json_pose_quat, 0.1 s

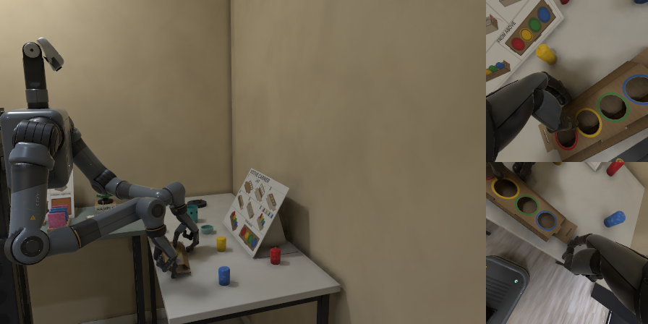R 368 -217 42, -47 5 -88, 88 -11 -47, 0, tips 35 78 94, 30 113 119, 6 40 65, -13 38 59. L 504 -9 26, -37 4 -93, -92 12 38, 38, tips 15 -17 124, 26 -72 125, 6 -72 124, -13 -40 66. Base. Camera 229 -1393 622, 35 92 -18, 93 -36 -1
{"right": {"position": [0.368, -0.217, 0.042], "rotation": [0.181, -0.726, -0.644, 0.161], "gripper": 0.000, "thumb": [0.035, 0.078, 0.094], "index": [0.030, 0.113, 0.119], "middle": [0.006, 0.040, 0.065], "ring": [-0.013, 0.038, 0.059]}, "left": {"position": [0.504, -0.009, 0.026], "rotation": [0.128, 0.649, -0.736, -0.143], "gripper": 0.038, "thumb": [0.015, -0.017, 0.124], "index": [0.026, -0.072, 0.125], "middle": [0.006, -0.072, 0.124], "ring": [-0.013, -0.040, 0.066]}, "base": [0.000, 0.000, 0.000]}

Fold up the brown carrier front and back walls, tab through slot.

{"right": {"position": [0.365, -0.212, 0.027], "rotation": [0.135, -0.734, -0.655, 0.120], "thumb": [0.035, 0.077, 0.094], "index": [0.030, 0.111, 0.120], "middle": [0.006, 0.041, 0.064]}, "left": {"position": [0.501, -0.010, 0.012], "rotation": [0.121, 0.653, -0.735, -0.135], "gripper": 0.022, "thumb": [0.024, -0.038, 0.121], "middle": [0.006, -0.072, 0.125], "ring": [-0.014, -0.040, 0.067]}}
